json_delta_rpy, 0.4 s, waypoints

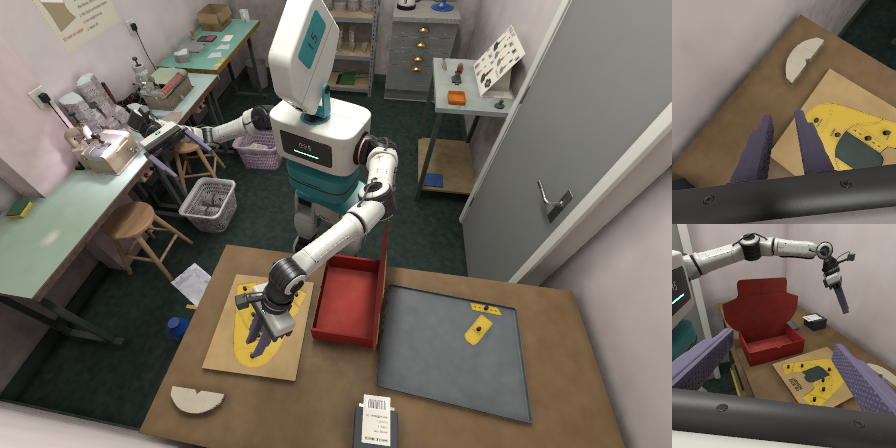R 392 -278 428, 13 96 -23, 98 -16 -10, 128. L 738 201 279, 46 -22 -86, -44 -90 0, 29. Base. Camera 843 507 1078, -54 -31 -79, -48 88 -2

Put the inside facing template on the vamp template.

{"right": {"position": {"x": 0.1, "y": 0.1, "z": 0.0}}, "left": {"position": {"x": -18.4, "y": 132.4, "z": 39.5}, "rotation": {"roll": 0.3, "pitch": 0.3, "yaw": 25.9}}}
